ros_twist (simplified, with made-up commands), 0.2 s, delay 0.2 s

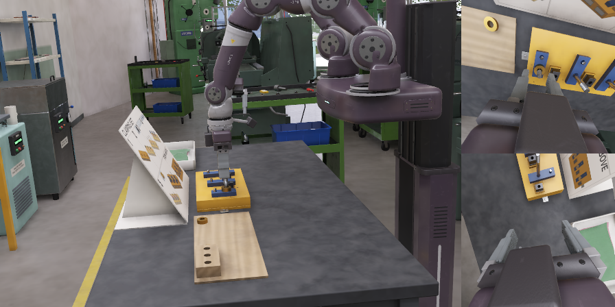R 411 -338 202, 7 48 -87, 100 -3 6, 94. L 445 66 104, 0 0 -100, 5 -100 0, 38. Base. Camera 445 1486 506, -2 -97 -24, -100 3 -6

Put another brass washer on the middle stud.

right_twist: {linear: {x: 0.000, y: 0.000, z: 0.000}, angular: {x: 0.00, y: 0.00, z: 0.00}}
right_gripper: {position: 0.094}
left_twist: {linear: {x: 0.083, y: 0.150, z: -0.014}, angular: {x: 0.00, y: 0.00, z: 0.00}}
left_gripper: {position: 0.038}
cmd_vel: {linear: {x: 0.000, y: 0.000}, angular: {z: 0.00}}
